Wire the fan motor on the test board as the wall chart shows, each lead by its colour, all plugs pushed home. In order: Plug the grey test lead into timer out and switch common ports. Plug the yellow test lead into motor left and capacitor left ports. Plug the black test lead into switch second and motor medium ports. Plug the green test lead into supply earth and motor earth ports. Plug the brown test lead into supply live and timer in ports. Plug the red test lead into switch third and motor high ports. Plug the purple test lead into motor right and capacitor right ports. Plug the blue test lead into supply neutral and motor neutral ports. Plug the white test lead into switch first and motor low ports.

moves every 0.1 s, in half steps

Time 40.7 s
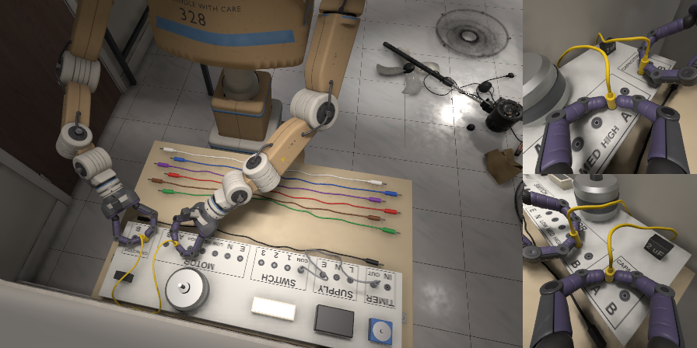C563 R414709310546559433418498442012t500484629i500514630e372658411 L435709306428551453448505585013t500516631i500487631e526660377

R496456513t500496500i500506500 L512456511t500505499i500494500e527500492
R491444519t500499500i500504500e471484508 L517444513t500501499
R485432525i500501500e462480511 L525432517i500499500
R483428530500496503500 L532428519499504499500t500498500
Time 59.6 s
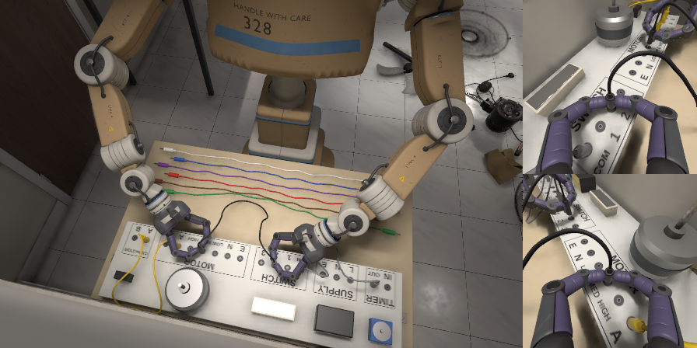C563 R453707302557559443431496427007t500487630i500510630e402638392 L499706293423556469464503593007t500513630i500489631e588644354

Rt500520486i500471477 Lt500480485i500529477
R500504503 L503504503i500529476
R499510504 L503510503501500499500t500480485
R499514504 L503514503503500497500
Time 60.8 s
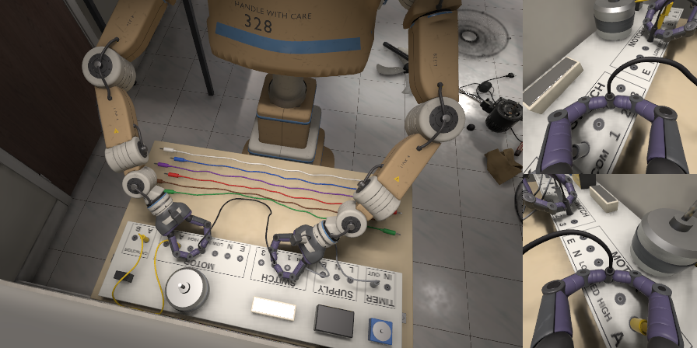C563 R453710302557558442432495427007t500487630i500511630e405640392 L499710294425558469464503593007t500513630i500489631e584645354

R499510504i500472478 L504508504t500481486i500529478
R500498503t500512492i500481487 L503496503t500488491i500520486
R500494503t500501498i500497496 L504494504t500499498i500503496
Rt500494501i500507500 L504492504t500506500i500493499
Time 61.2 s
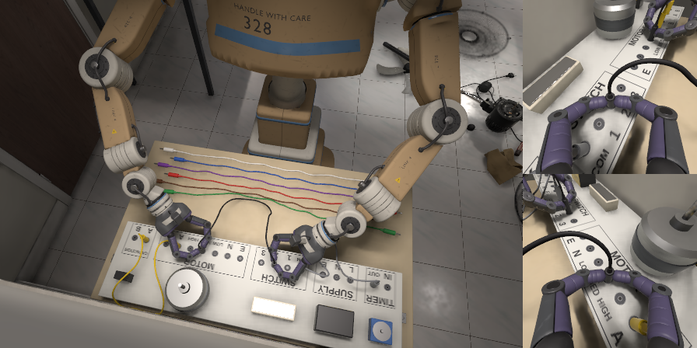C563 R453710302557559443432496427007t500486630i500510630e404640392 L499710293426559469464502593007t500513630i500490631e586644354

R499484507t500494500i500509500e494486497 L505484507t500507500i500491500
R497470509t500494500i500510501e487478499 L507470507t500507500i500490501
R493454513t500498500i500508501e478476507 L514454508t500502500i500493501
R488446519i500503500 L519444512e535468489
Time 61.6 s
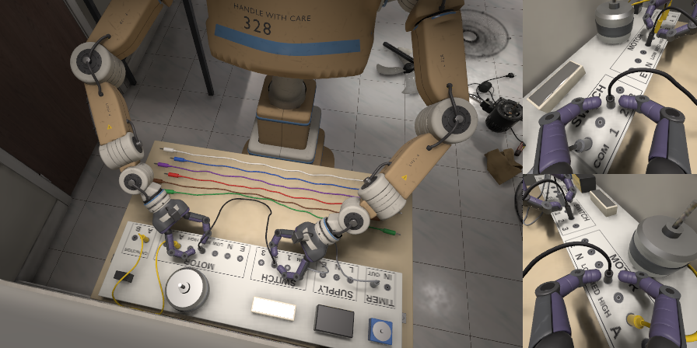C563 R452705303557559443431496428023t500480630i500520630e399636393 L500704294425559469463502593023t500520630i500480630e590642353

R482434522i500499500 L526434513i500501500e544464491
R478428526501496501500 L533428514500504497500
R476432532505488518500 L547430519498512482500
R473444538510480534500 L562440525494520465500
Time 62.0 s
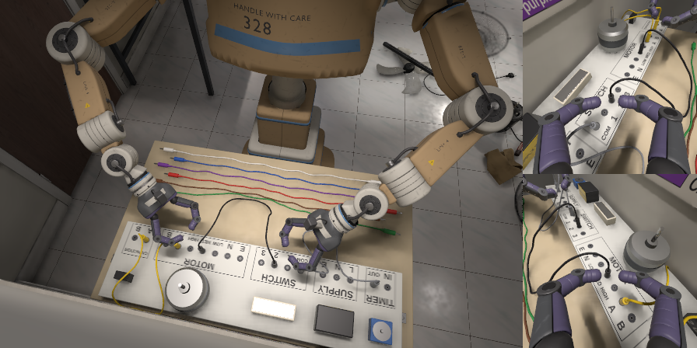C563 R447690309555563445434493425022t500481630i500519630e390626398 L508690297428563471467505594022t500519630i500481630e601632352

R469456545513476542500 L576454524494526456500i500501500
R467466551513474545500 L583468525495526455500
R465478555513474545500 L586480528494526454500
R465488558513476545500e511438488 L586490528494526454500e500440494
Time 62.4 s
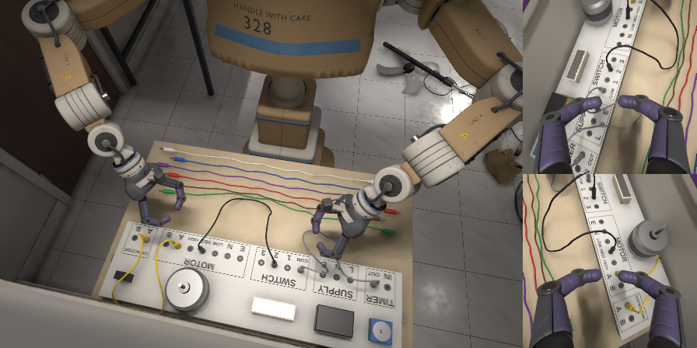C563 R439684320541582460453481414021t500481630i500519630e388611397 L526683303447582478488518598021t500519630i500481630e607618350

R465498558513476545500 L586498528494526454500e495444493
R468506558513474545500 L586504528494526454500
R471514558514474546500 L584512527494524454500
R471522555514476546500 L584516527494524454500
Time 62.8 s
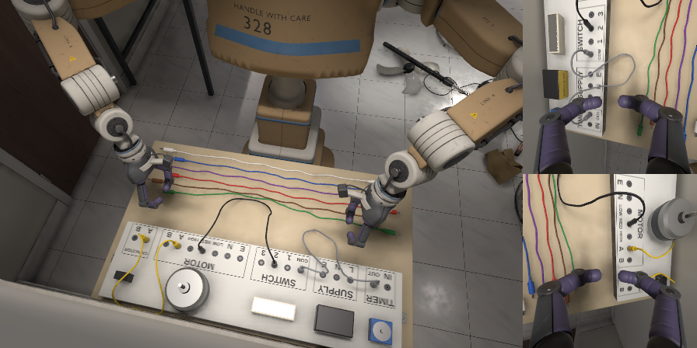C563 R431686332518594472477476406021t500481630i500519630e391602395 L544685309473594481513523596021t500519630i500482630e608608350

R474530555513476548500 L584524527494526451500
R475536553512476546500 L582530527494526451500e477478492
R478542548513476545500 L577536525493524452500e470470491
R482548543513476545500 L575542526494524454500e464486489
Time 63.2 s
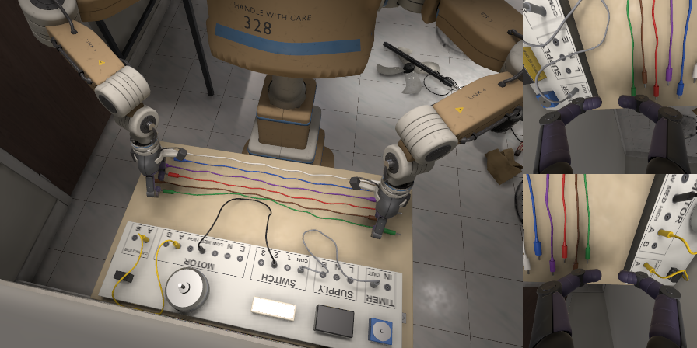C563 R425694343489598481502481402021t500481630i500519630e398600389 L563692314503598478539519590021t500519630i500482630e605603350

R486556539512476546500 L570552524494524454500e458510486
R488558530510476545500 L560558520493524455500
R492560523510478542500 L545566517491524456500
R498552514510480536500 L527564512494520462500
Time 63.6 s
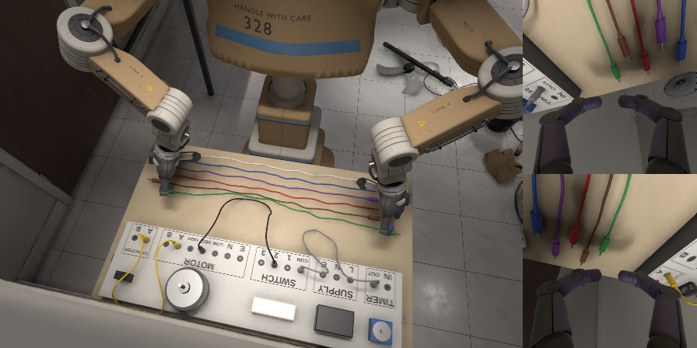C563 R421707349461591484524493403021t500481630i500519630e413609379 L577705318530591471559506580021t500519630i500482630e596609347

R500536508507486525500 L513544509496514475500
R502520504503492514500 L505524507497508486500
R502506504500498506500 L500508506
hold
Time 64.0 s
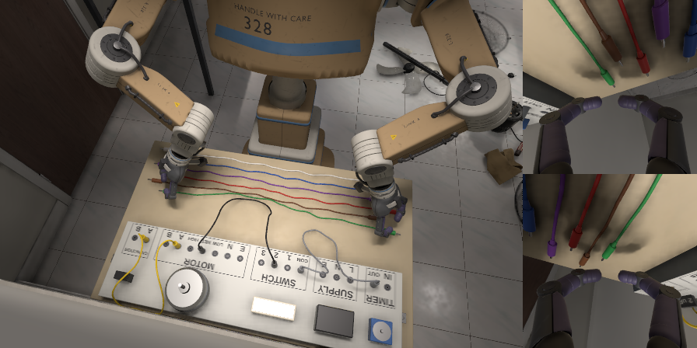C563 R421712350451586484531500405021t500481630i500519630e422615376 L579712319539586467565500576021t500519630i500482630e589615345

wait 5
L499498501
hold
hold
hold
R497522503497504509500e527522495 L497520500494492492500
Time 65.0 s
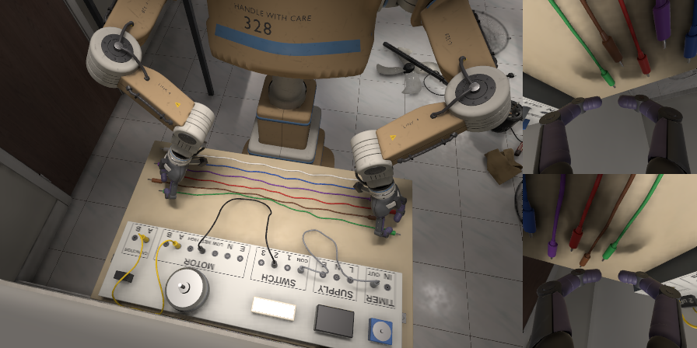C563 R421712350451586484531500405021t500481630i500519630e422615376 L579712319539586467565500576021t500519630i500482630e589615346

R499544504496506516500e553548492 L496544496490486488500
R501546501494504516500e552554497 L496546499490490488500
R501536501493502513500e544546500 L497536503491496489500
R500524503 L499524504494500492500
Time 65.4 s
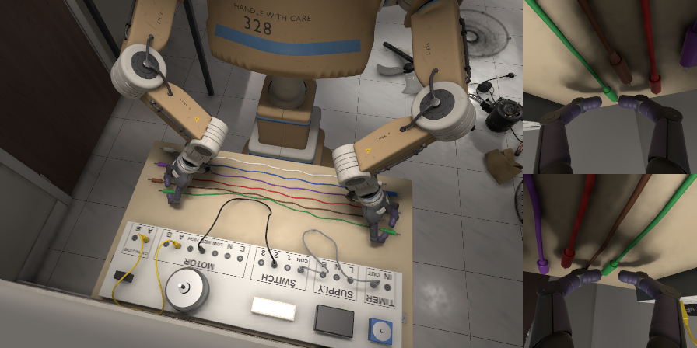C563 R421722350441579483527500404021t500481630i500519630e433625375 L579721318549580465559500581021t500519630i500482630e577625347

R500514506 L500514503
R500506503
R500502503500500500500
hold
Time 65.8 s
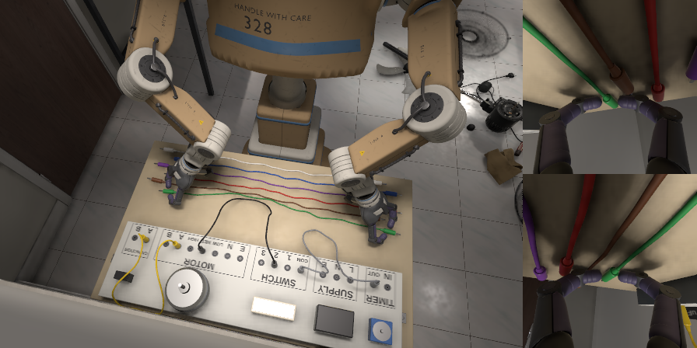C563 R420723350441579483527500404021t500481630i500519630e434626375 L579723318550579463559500581021t500519630i500482630e576627347

hold
hold
Rt500504501i500495501 Lt500496500i500505500
hold
R501500501i500495500 Lt500496500
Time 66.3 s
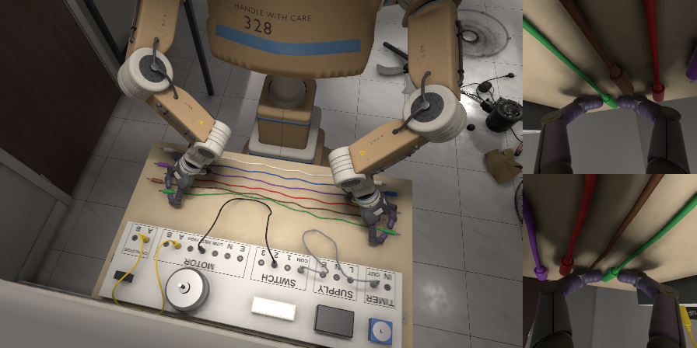C563 R420723350440578483527500404016t500483630i500516631e434627375 L579723318550579464559500581015t500516630i500485630e576627347

Rt500503500i500495500 Lt500497500i500505500
Rt500503500i500495500 Lt500497500
Rt500503500i500495500 Lt500502500i500501500
Rt500503498i500494497 Lt500495496i500510494
